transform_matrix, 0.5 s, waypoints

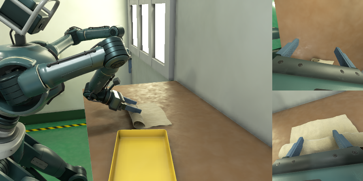R 460 5 842, 90 1 -44, 1 -100 -1, 88. L 426 293 937, 0 0 -100, 100 0 0, 110. Base. Camera 259 -1034 1266, 18 93 -31, 98 -20 -2
right matrix: 0.441 0.005 0.898 0.460 -0.006 -1.000 0.009 0.005 0.898 -0.009 -0.441 0.842; gripper: 0.088
left matrix: -0.005 1.000 -0.002 0.426 1.000 0.005 0.005 0.293 0.005 -0.002 -1.000 0.937; gripper: 0.110
base: 0.000 0.000 0.000

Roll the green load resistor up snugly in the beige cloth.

right matrix: 0.460 0.014 0.888 0.534 0.002 -1.000 0.015 0.005 0.888 -0.005 -0.460 0.814
left matrix: -0.007 1.000 -0.009 0.427 1.000 0.007 0.002 0.293 0.002 -0.009 -1.000 0.937
